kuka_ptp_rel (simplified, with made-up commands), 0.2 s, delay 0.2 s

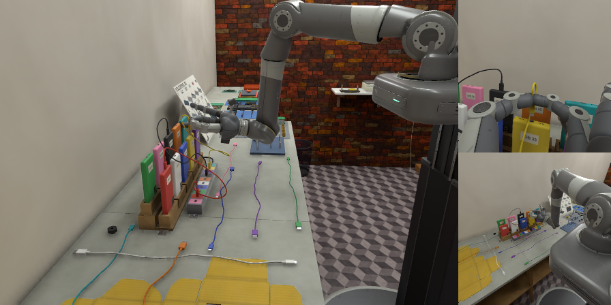R joints 32 77 -7 95 3 -121 141, 712 -262 1012, 98 13 18, 13 -99 1, 0, tips 0 -14 158, 30 126 156, 0 5 161, -30 50 186. Torso joints 910. Base. Camera 583 951 1338, 0 -94 -34, -100 1 -1

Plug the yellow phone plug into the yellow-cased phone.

; hold
